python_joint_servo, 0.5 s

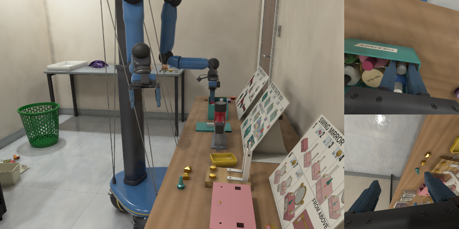R joints 52 -6 123 0 -92 -3, 325 -527 1012, 27 -34 -90, 76 65 -2, 94. L joints 3 -14 105 0 -91 15, 347 231 850, 1 0 -100, -32 95 0, 26. Torso joints 801. Base. Camera 925 -1471 1336, -43 85 -31, 89 45 -1
right.servo_j([0.905, -0.100, 2.148, 0.003, -1.599, -0.051])
right.gripper.move(0.094)
left.servo_j([0.057, -0.247, 1.837, -0.001, -1.582, 0.265])
left.gripper.move(0.026)
torso.move(0.801)
base.move(0.000, 0.000, 0.000)

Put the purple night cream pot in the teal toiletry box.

left.servo_j([0.105, -0.256, 2.008, -0.010, -1.718, 0.219])
left.gripper.move(0.066)
